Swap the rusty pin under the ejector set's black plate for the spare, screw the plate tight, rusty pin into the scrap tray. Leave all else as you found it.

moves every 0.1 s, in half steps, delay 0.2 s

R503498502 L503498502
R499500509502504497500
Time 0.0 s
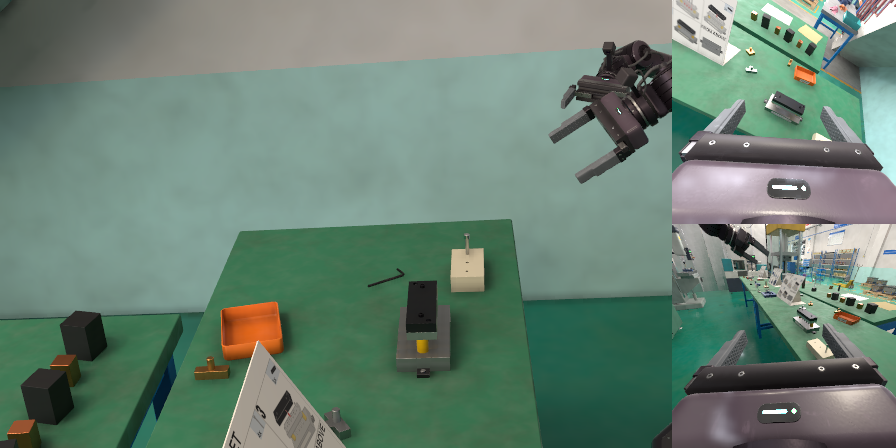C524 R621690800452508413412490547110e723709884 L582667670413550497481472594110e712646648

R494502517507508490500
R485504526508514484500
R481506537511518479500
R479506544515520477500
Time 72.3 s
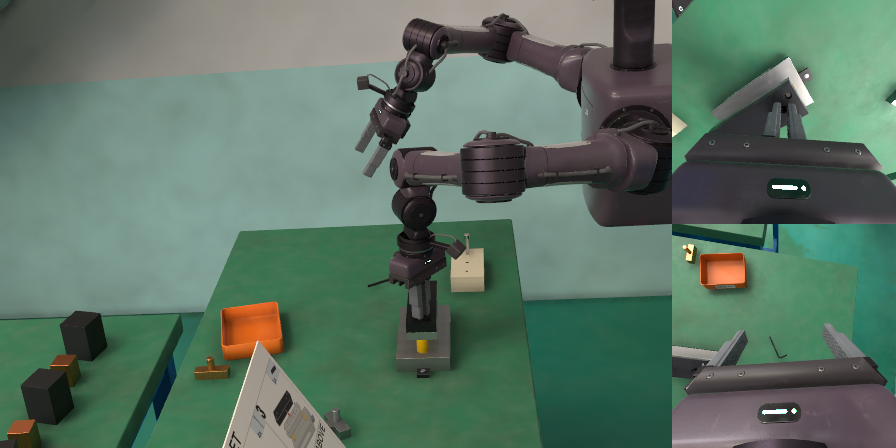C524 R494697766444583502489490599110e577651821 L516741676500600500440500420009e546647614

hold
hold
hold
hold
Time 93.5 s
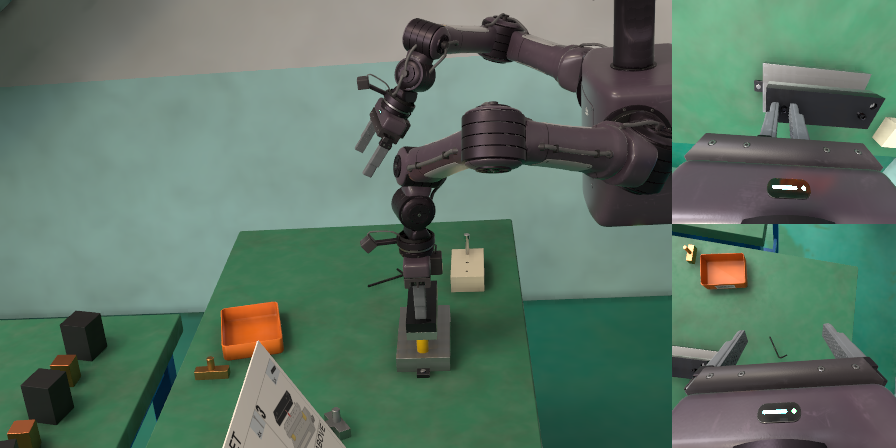C524 R494697766444583502489490599110e577651821 L516741676500600500519500598014e547636618

L501498498500608500500e497506501
L501500498500608500500
L501500498502608501500e498504499
L503498499502600501500
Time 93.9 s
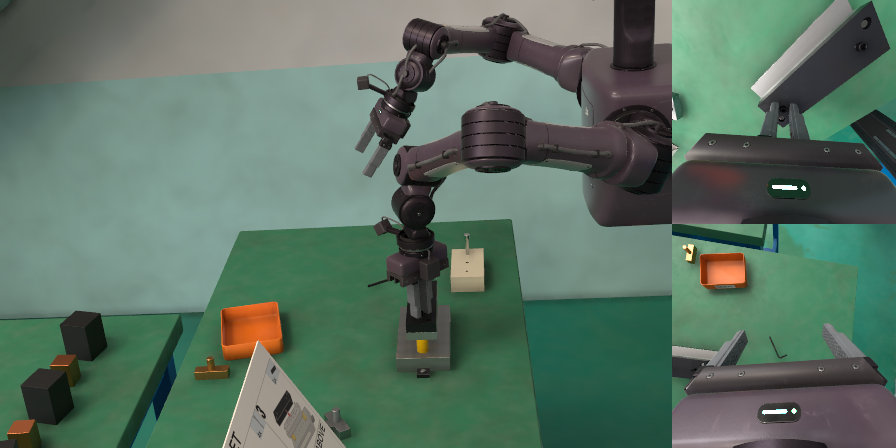C524 R494697766444583502489490599110e577651821 L516741676501600500586500551014e547636618

L504498498500560500500
L503498499500520500500
L503500499500504500500
L503500499500500500485
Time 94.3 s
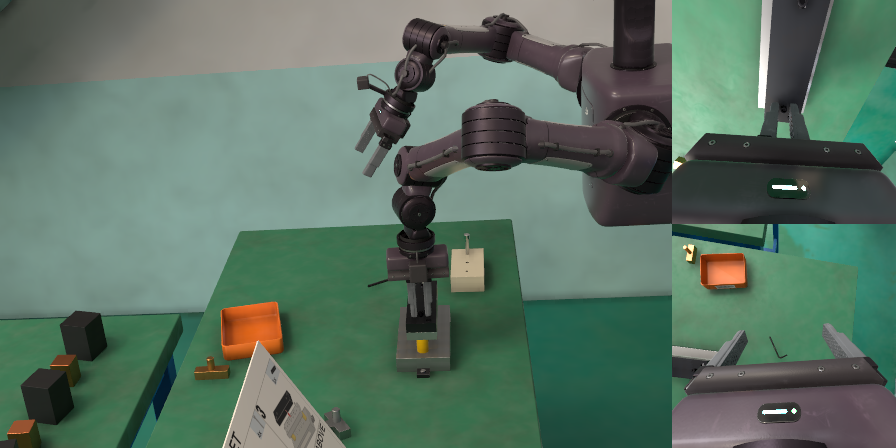C524 R494697766444583502489490599110e577651821 L516741676500600500600500495014e547635618

hold
hold
hold
hold
hold
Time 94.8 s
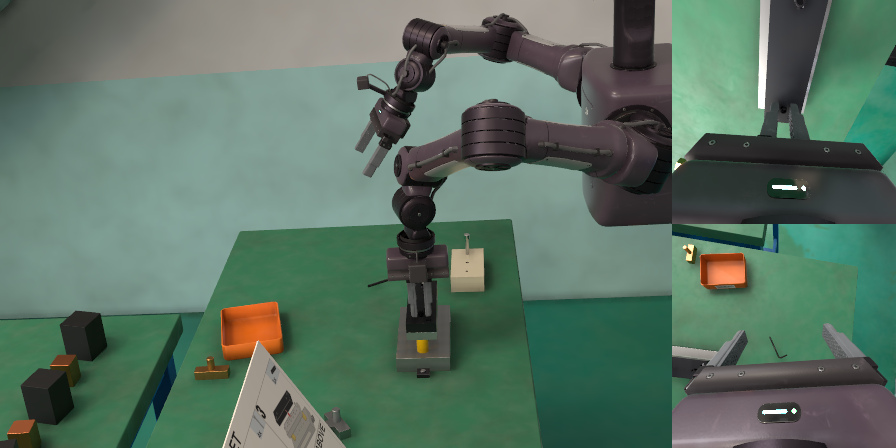C524 R494697766444583502489490599110e577651821 L516741676500600500600500495013e547635618

L504498498500492500500
L504498498500454500500
L503498499500412500500
L503498499500396500500
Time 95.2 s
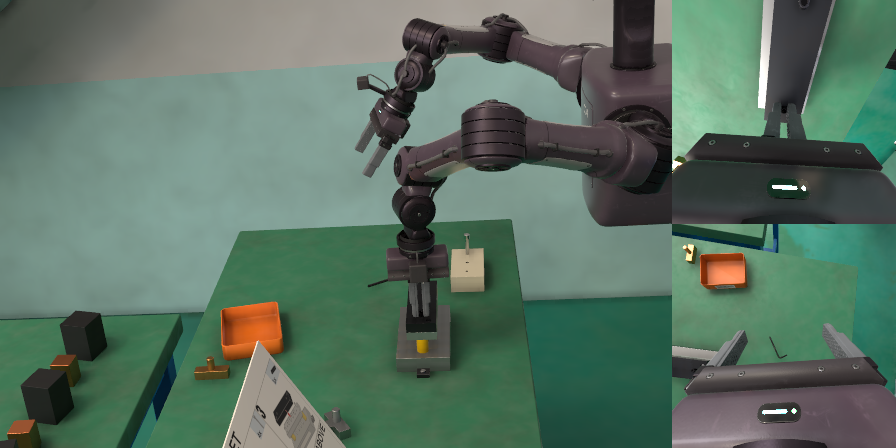C524 R494697766444583502489490599110e577651821 L516741676500600500599500510008e547636618

L503498499500394500500
L504498498500392500500
L504498498500392500500e497520493
L504498498500392500500
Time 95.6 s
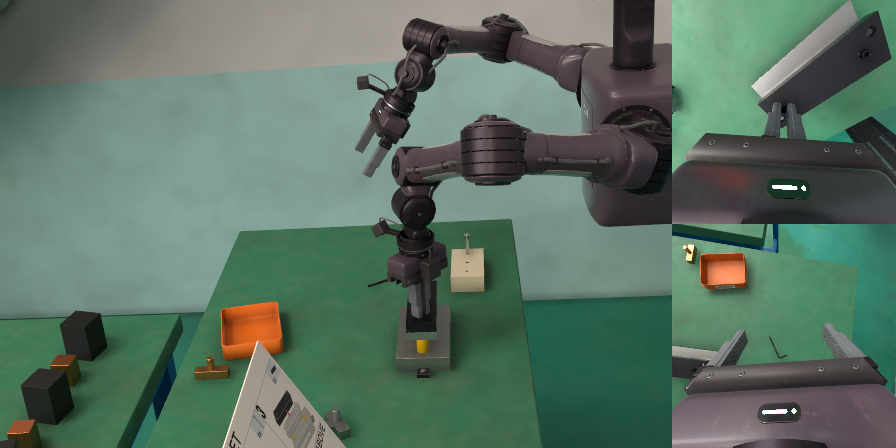C524 R494697766444583502489490599110e577651821 L516741676500600500568500573008e546640616

L503498499500392500500
L503498499500392500500e497516498
L503498499500392500500e497496508
L503498499500392500500
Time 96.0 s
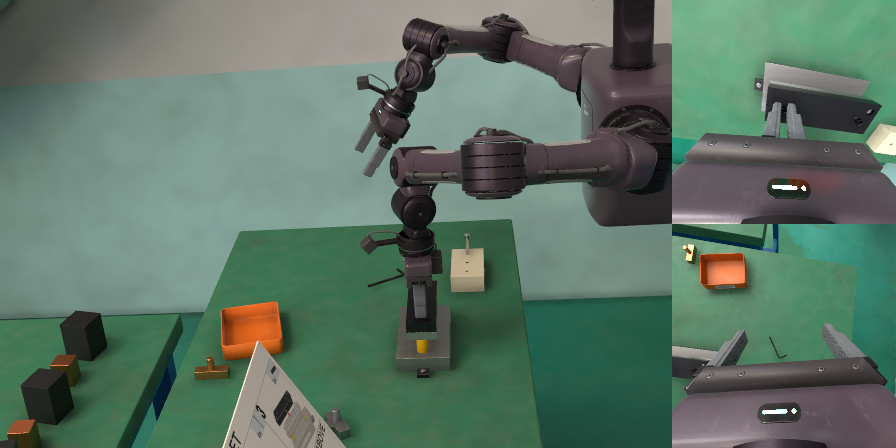C524 R494697766444583502489490599110e577651821 L516741676500600500481500598008e546646613

L503498499500392500500e497510501
L503498499500392500500e497494508
L503498499500392500500
L503498499500392500500e498502503
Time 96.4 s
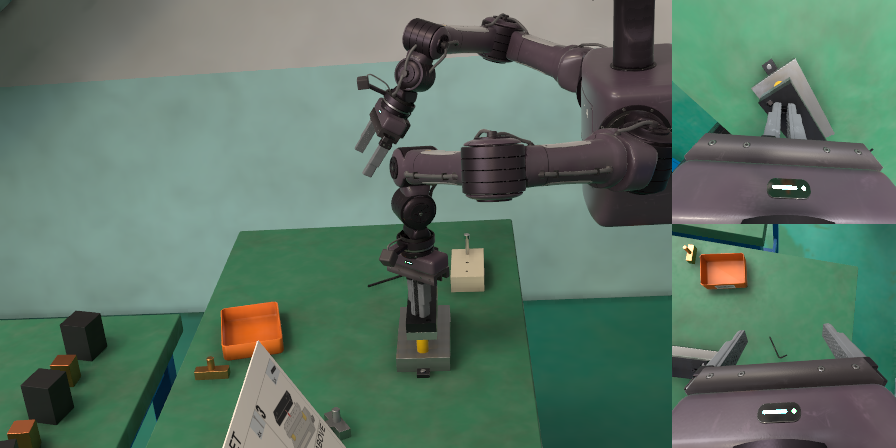C524 R494697766444583502489490599110e577651821 L516741676500600500420500560008e546646613

L503498499500392500500e498492506
L503498499500392500500
L503498499500392500500e498502503
L503498499500392500500e498492506
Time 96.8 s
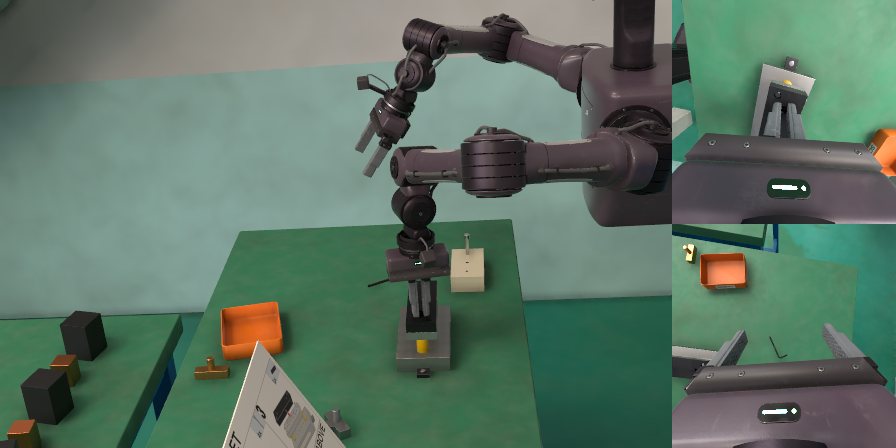C524 R494697766444583502489490599110e577651821 L516741676500600500402500481008e546645614

L503498499500392500500
L503498499500392500500
L503498499502400501510e497516501
L503498499502438501506
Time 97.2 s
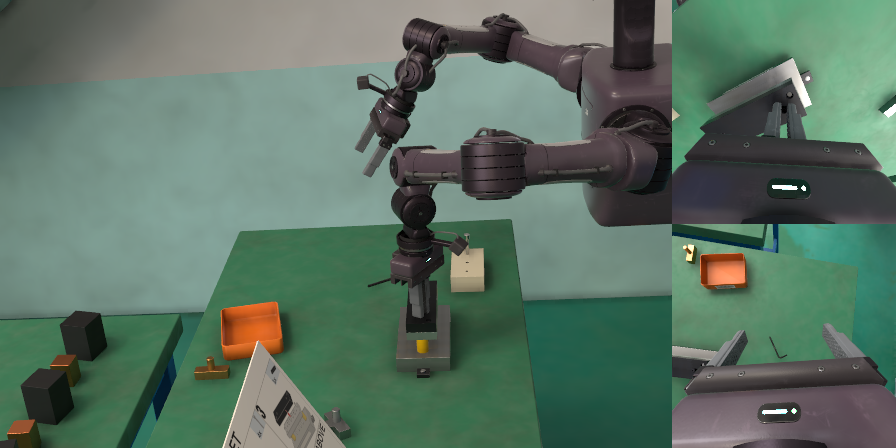C524 R494697766444583502489490599110e577651821 L516741676500600500449500414008e546645614

L503498499500480500500
hold
L503498499500500500500
hold
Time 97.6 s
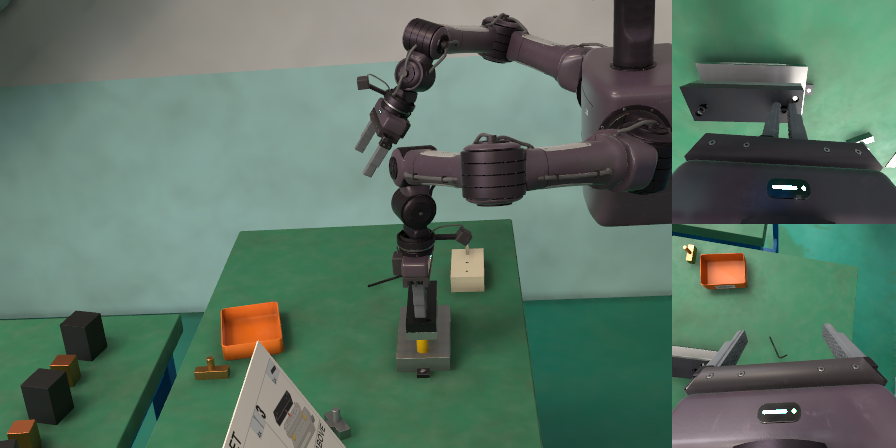C524 R494697766444583502489490599110e577651821 L516741676500600500484500401014e546647613

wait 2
L501500498500546500500
L501500498500594500500
L503498499500608500500e499482509
L504498500500608500500
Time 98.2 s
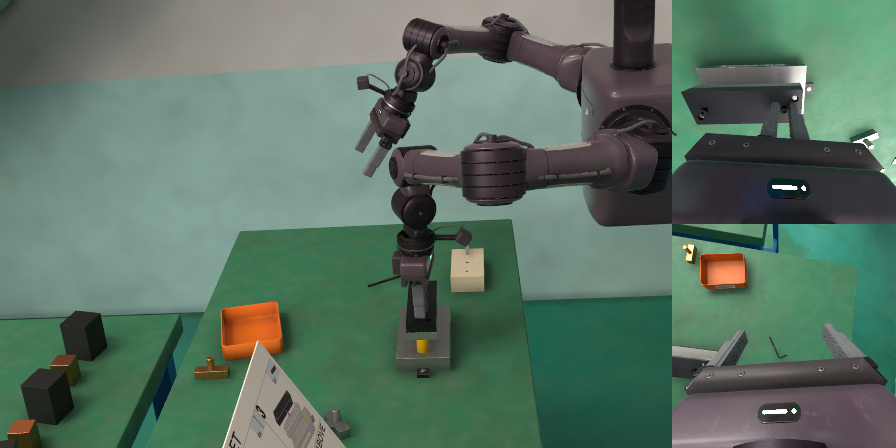C524 R494697766444583502489490599110e577651821 L516741676500600500470500404014e546647613

L502498501502608501500
L503500499500608500500e501480510
L501498498500608500500
L501498498500608500500
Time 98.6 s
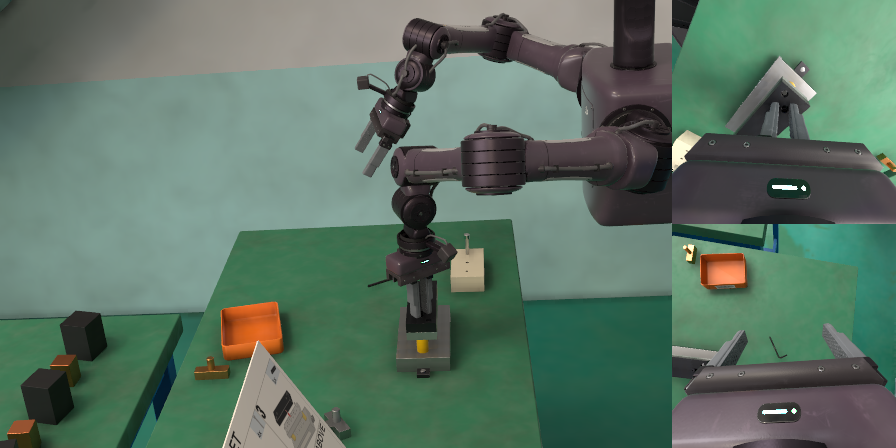C524 R494697766444583502489490599110e577651821 L516741676500600500409500458014e546644614

L503498499500608500500e499478516
L503498499500608500500
L501498498502608501500
L504500498502608501500e500496504
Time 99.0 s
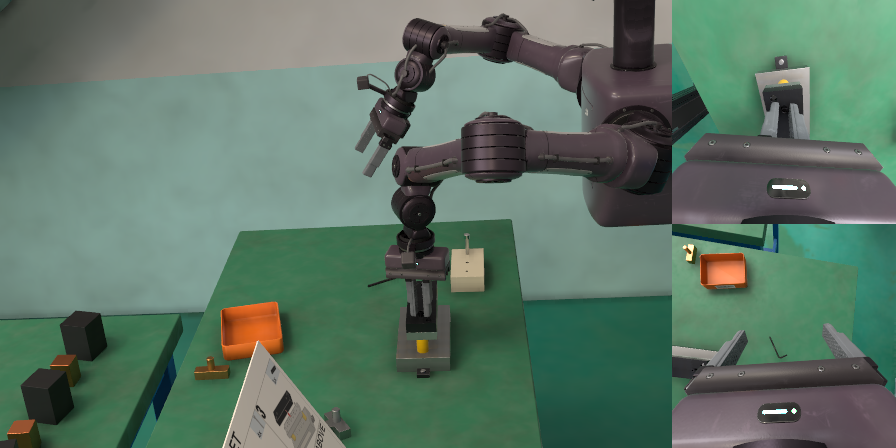C524 R494697766444583502489490599110e577651821 L516741676500600500408500539014e546638617

L503500499500608500500
L501498498500608500500e498500503
L501498498500608500500
L503500499500608500500e498500503
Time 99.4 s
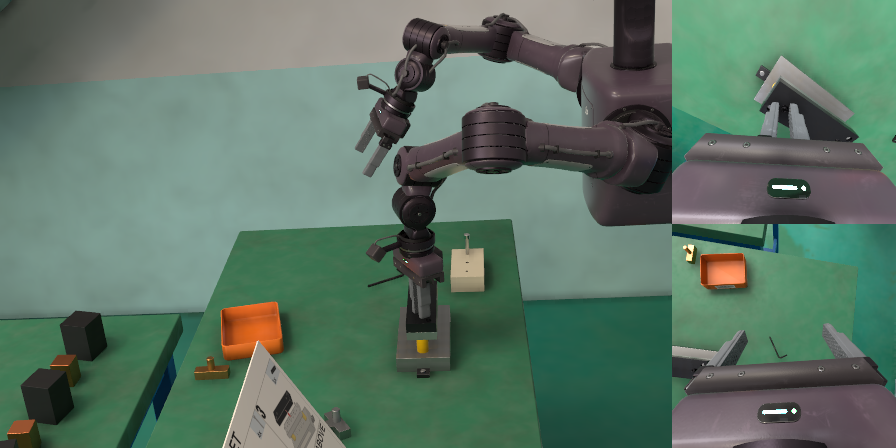C524 R494697766444583502489490599110e577651821 L516741676501600500468500595014e547636618

L503498499502608501500e498508499
L501498498502608501500
L501498498500608500500e497502505
L503498499500608500500
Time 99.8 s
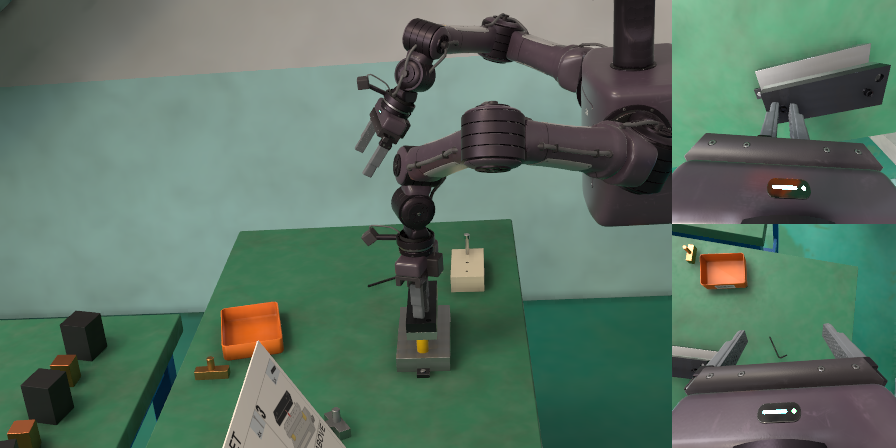C524 R494697766444583502489490599110e577651821 L516741676501600500549500587014e547636618

L503500499500608500500e497502505
L503498499500600500500e497506501
L504500498500560500500
L501500498502520501500
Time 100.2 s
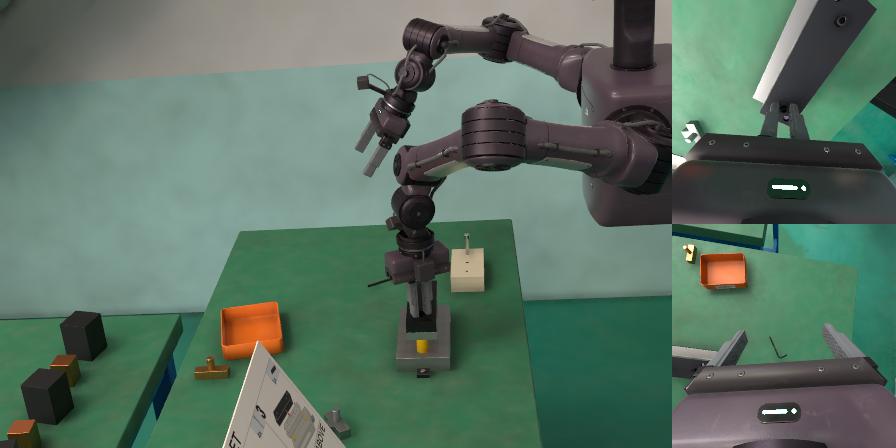C524 R494697766444583502489490599110e577651821 L516741676500600500598500522014e547635618

L501498498
L503498499500500500486
L503498499
hold
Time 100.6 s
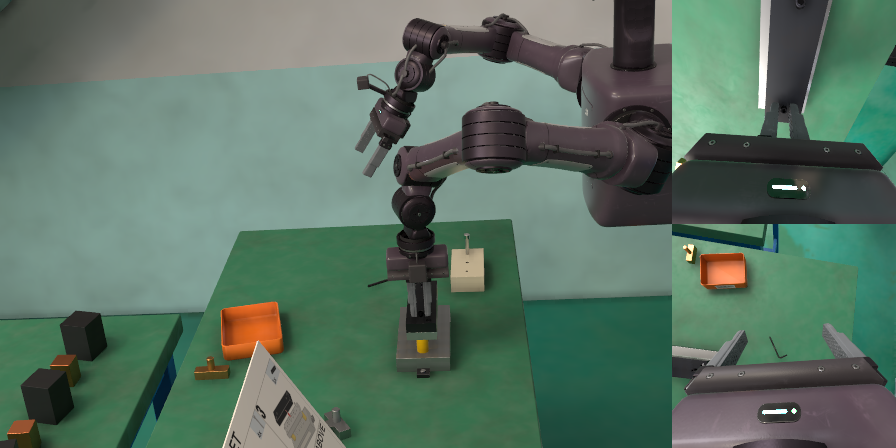C524 R494697766444583502489490599110e577652821 L516741676500600500600500495014e547636618

hold
hold
hold
L503500499500492500500
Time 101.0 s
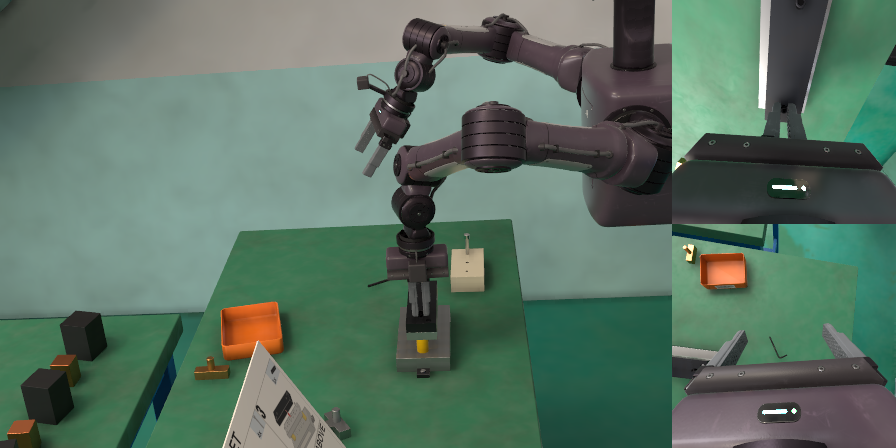C524 R494697766444583502489490599110e577652821 L516741676500600500600500495009e547636618

L503500499500454500500
L503500499500412500500
L503500499500394500500
L504500498500392500500e496520495
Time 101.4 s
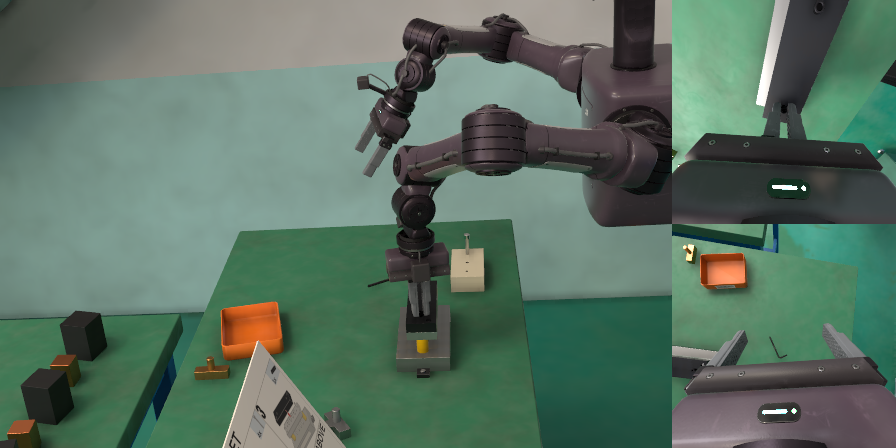C524 R494697766444583502489490599110e577652821 L516741676500600500596500530009e547638617

L504500498500392500500
L504500498500392500500
L503500499500392500500
L503500499500392500500e496518500
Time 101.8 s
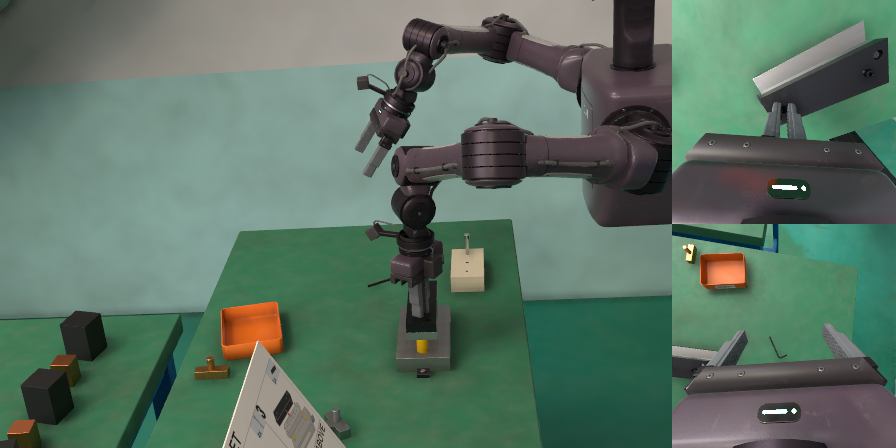C524 R494697766444583502489490599110e577652821 L516741676500600500551500586009e546642615

L503500499500392500500e496510502
L503500499500392500500e498498503
L503500499500392500500
L503500499500394500500e497508501
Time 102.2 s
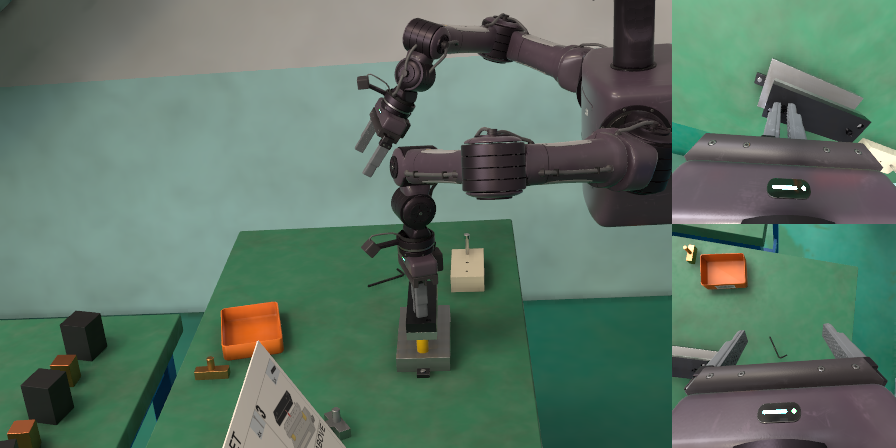C524 R494697766444583502489490599110e577651821 L516741676500600500460500592009e546645614

L503500499500392500500e497496508
L503500499500392500500
L503500499500392500500e498502503
L503500499500392500500e497494508
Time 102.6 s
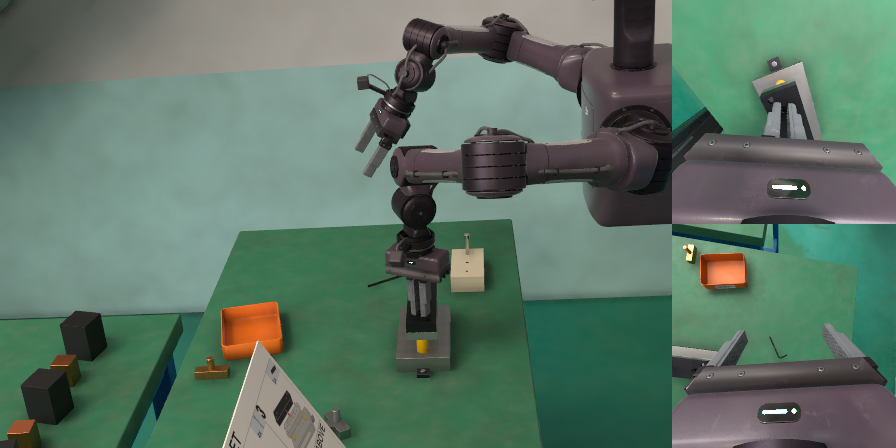C524 R494697766444583502489490599110e577651821 L516740676500600500409500542009e546645614

L503500499500392500500
L503500499500392500500e498500503
L503502499500392500500e498498503
L503502499500392500500
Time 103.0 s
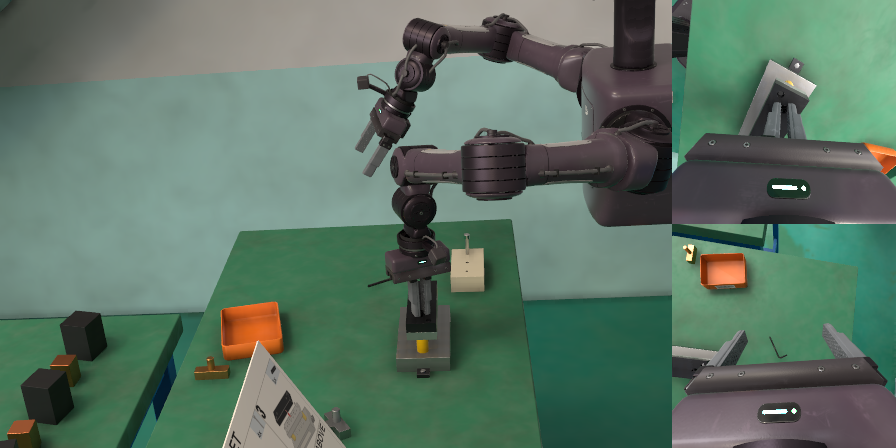C524 R494697766444583502489490599110e577651821 L516740676500600500408500461009e546646614

L503502499502392501500e498504503
L503502499502400501500e500492504
L503502499500438500500
hold
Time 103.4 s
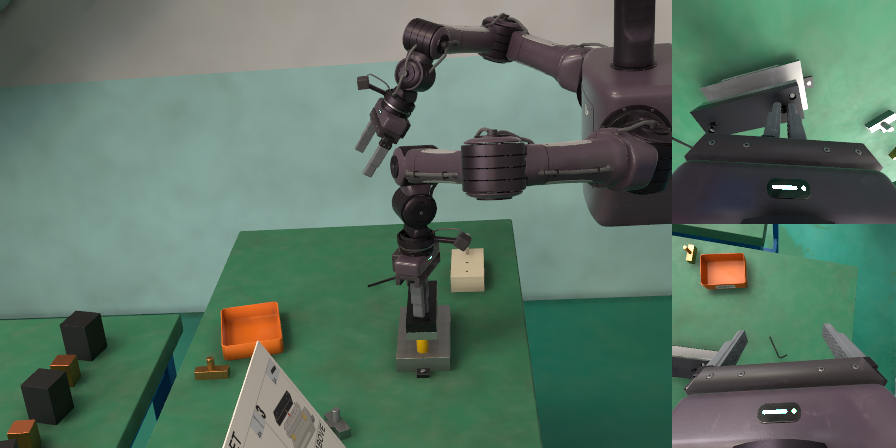C524 R494697766444583502489490599110e577651821 L516740676499600500467500406009e546645614

hold
hold
L503502499500500500510
hold
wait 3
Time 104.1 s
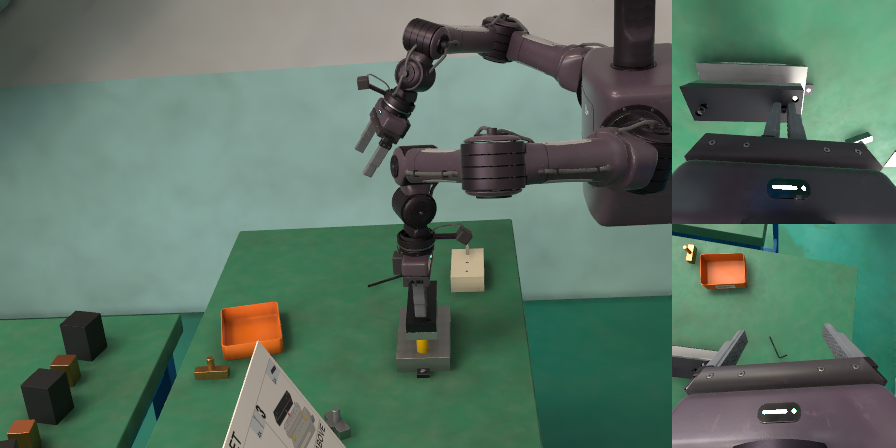C524 R494697766444583502489490599110e577651821 L516740676500600499485499401009e546645614

hold
L501492498
L501480498
L503474502502502501540
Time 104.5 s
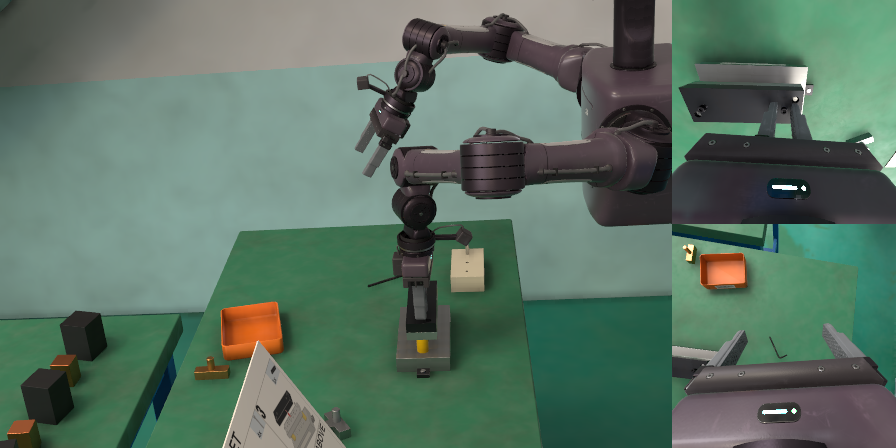C524 R494697766444583502489490599110e577651821 L516741676500600499484499401019e546645614

L503476509500508500540
L502484518500514500540
L505492529500522500530
L506500535500528500500
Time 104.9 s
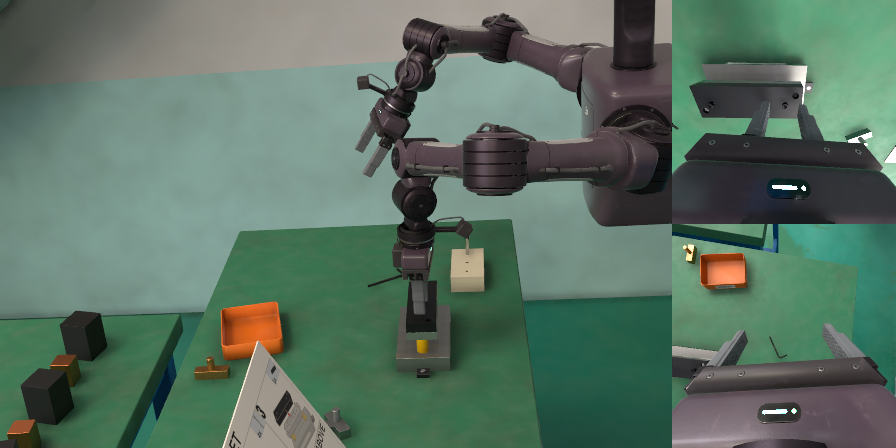C524 R494697766444583502489490599110e577651821 L517736677500600500482500402047e546643614

L507502538500530500500
L507502538500530500500e487494539
L507502538500530500500e487492542
L506500528500544500500e491492532
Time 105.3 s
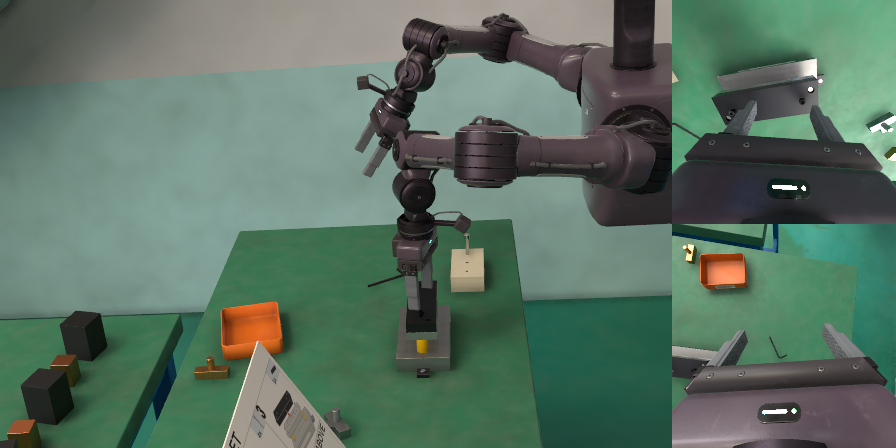C524 R494697766444583502489490599110e577651821 L517736685500600500463500407077e544643620

L504500512500572500500e497488519
L502500501502590501500e502486508
L501498498503596499500
L502498497500598500500e503480509
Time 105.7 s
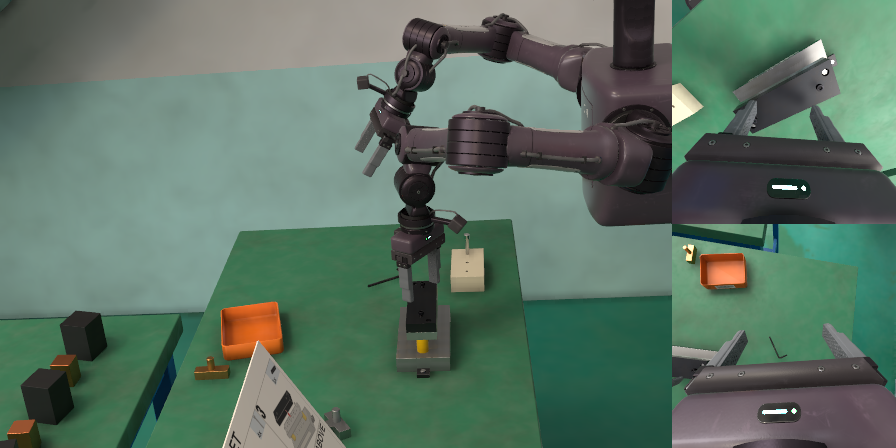C524 R494697766444583502489490599110e577651821 L518737691500600499430499428077e542640626

L501500498500596500500
L503506499500574500500
L503516499500534500500
L501524498
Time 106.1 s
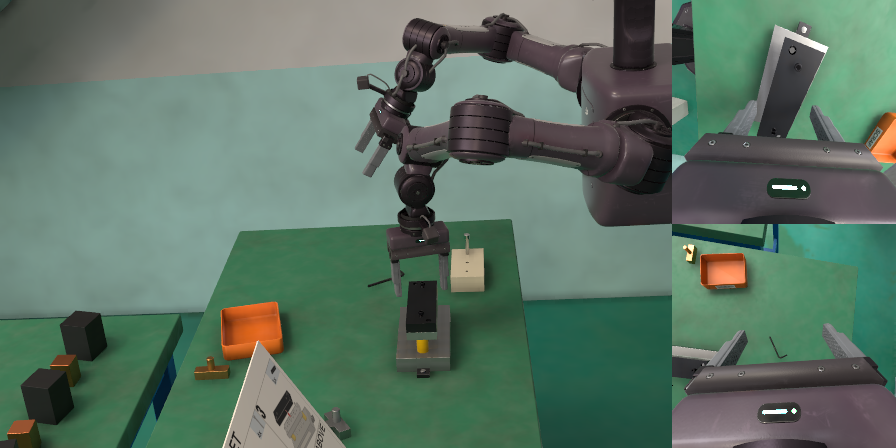C524 R494697766444583502489490599110e577651821 L518737691500600500400500495077e543636628

L502528497
L502528497e493512510
L501526498
L503518499
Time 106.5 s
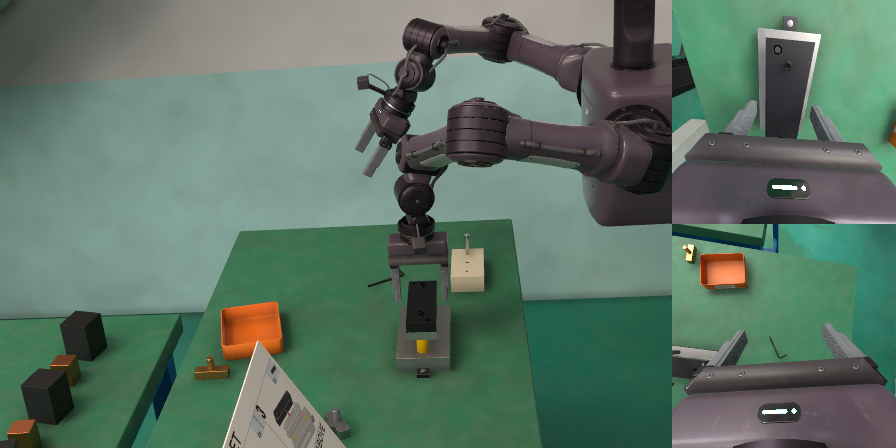C524 R494697766444583502489490599110e577651821 L518742691501600500400501510077e542638629

L503508499
hold
hold
L504498498500500500460
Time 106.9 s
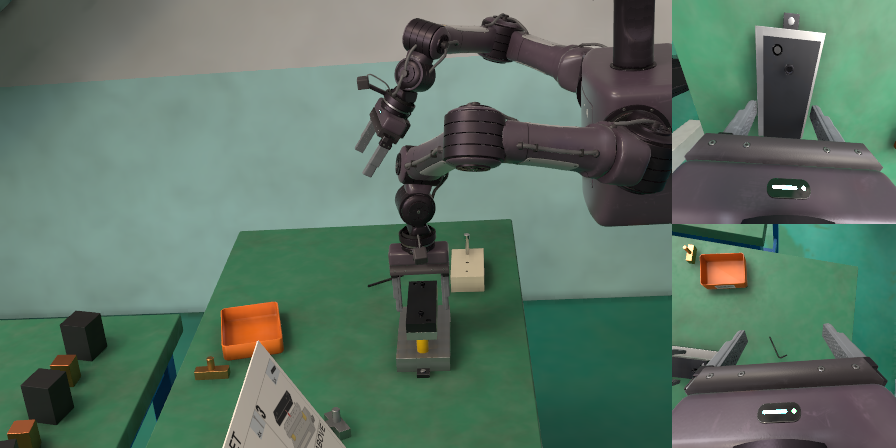C524 R494697766444583502489490599110e577651821 L518746691500600500400500510077e541639630

L504498498500500500460
L501500498502500501460
L501500498502500501460
L501498498500500500460
L504498498500500500490
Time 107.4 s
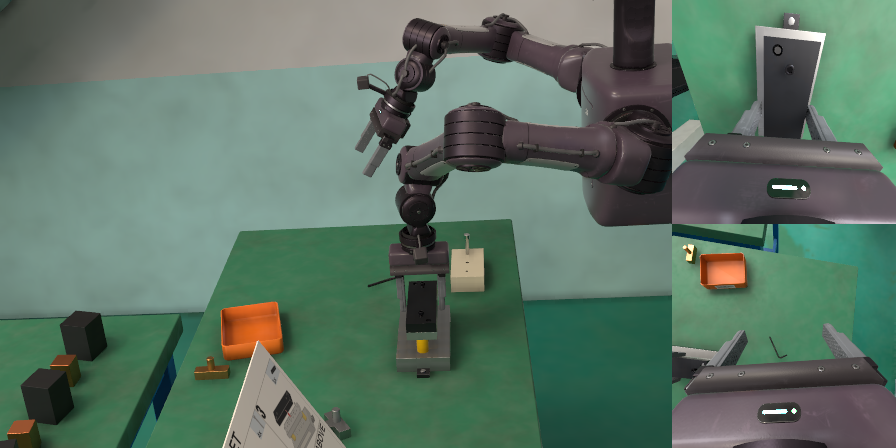C524 R494697766444583502489490599110e577651821 L518746691500600500400500510056e541640630

L504498498500500500490
L504498498500500500490
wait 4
L504492498
L504486498
L503478499
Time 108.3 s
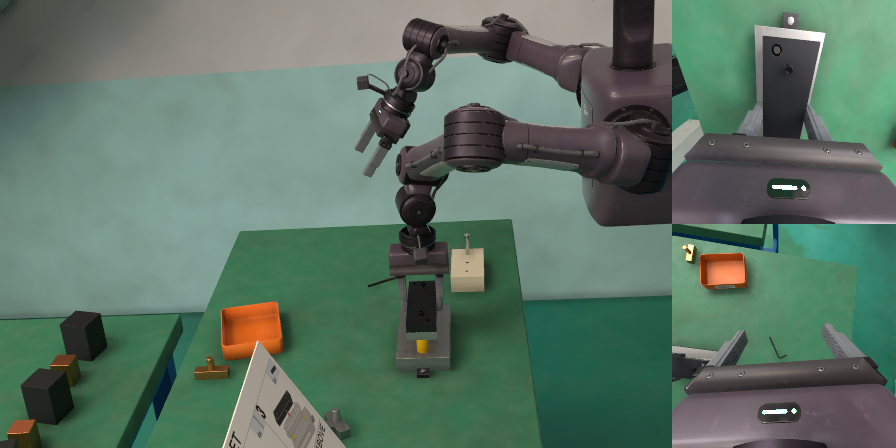C524 R494697766444583502489490599110e577651821 L518746691500600501400500510056e541640630

L503472499
hold
hold
L503482499
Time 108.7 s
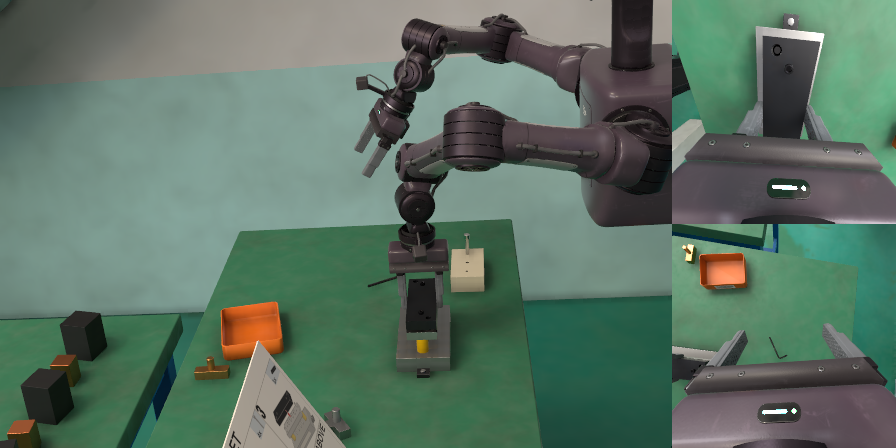C524 R494697766444583502489490599110e577651821 L518744691500600500400500510056e542639629

hold
hold
hold
hold
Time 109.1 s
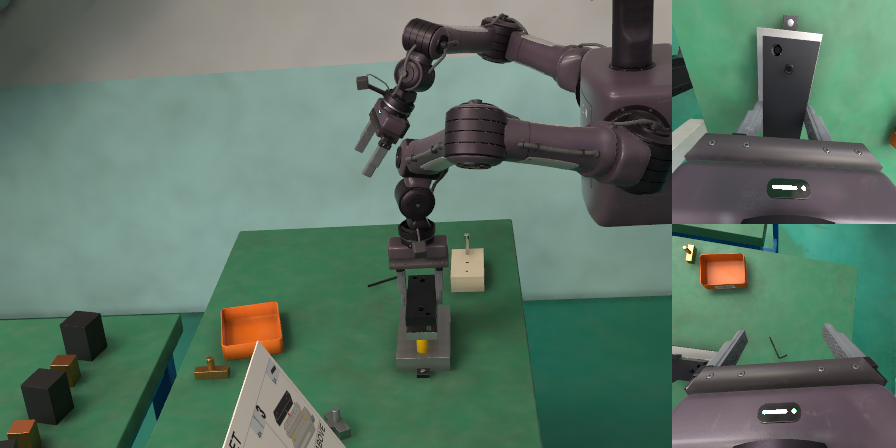C524 R494697766444583502489490599110e577651821 L518743691500600500400500510056e542638629

R512510477500492500460e498496499 L501482498
R522522455499482497460e499484497 L501470498
R531530437499476497460e499476494 L499462494
R540538423499470494460e492482490 L494460484
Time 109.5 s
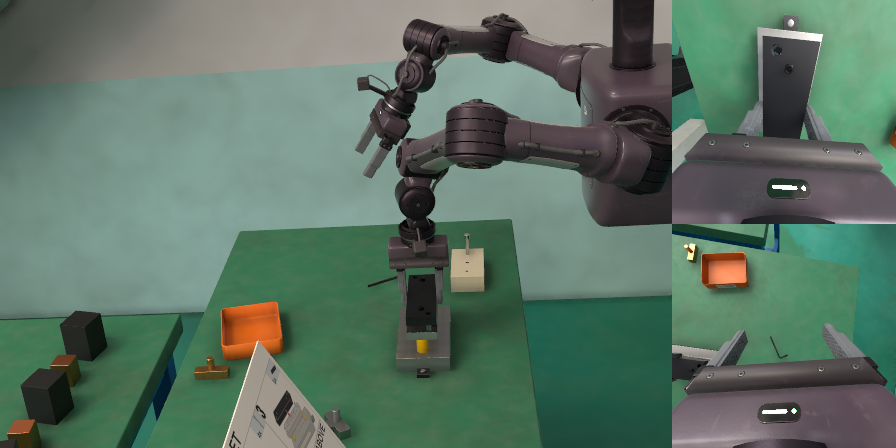C524 R495699763444583499485490598110e578650821 L518741691500600500400500510056e542637628

R542542420499468494460e484498487 L479468463
R541542419498468496460 L464478441
R539544418499468494463 L456484428
R539542421499468494500 L450486422499500502500
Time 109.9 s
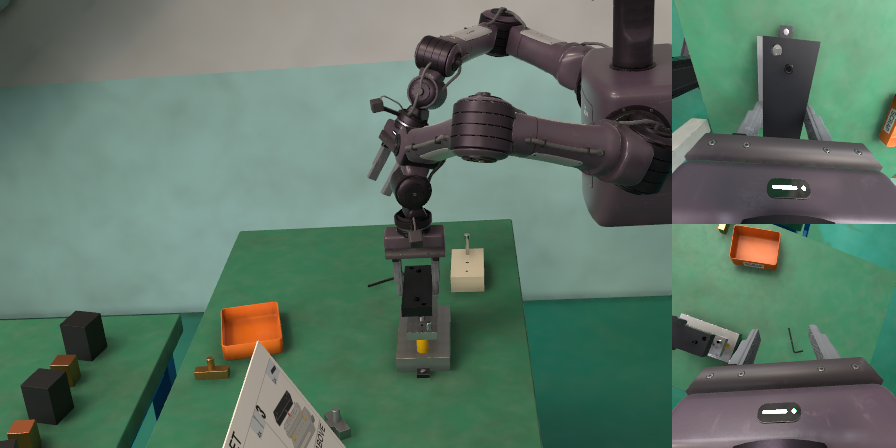C524 R502706749448585489466492594063e576647819 L515736687500600500400500510056e544634625

R542542420498468496500 L449488421
R543540423498470496500 L453488422e507518471
R543540423499470494500 L453486422e505514477
R543542423499468494500e466530468 L453486422e505504489
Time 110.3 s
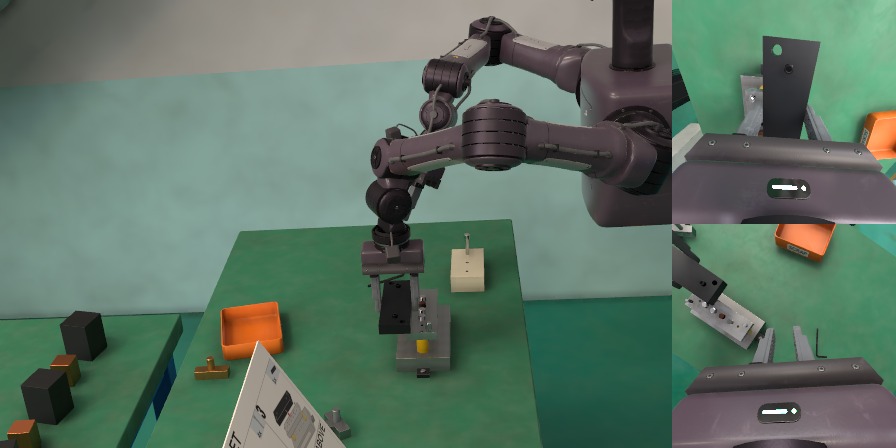C524 R512718729457587475441494581026e569652814 L502735668500600500401500510056e548636614

R542542425496468495500e467534467 L449484424e501510491
R541540429496470495500 L452486426e497518493
R536534440498474496500 L462488437e494512501
R530524453499480497500 L473488454e493506507
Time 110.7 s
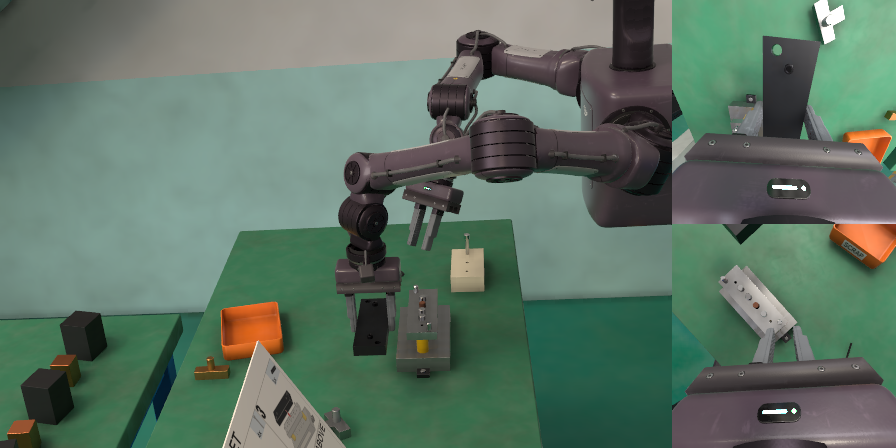C524 R521727711468588465423498564026e561658806 L491734650500600500401500510056e550639610

R518512476498488499500 L486486477e493500510
hold
hold
R505496503
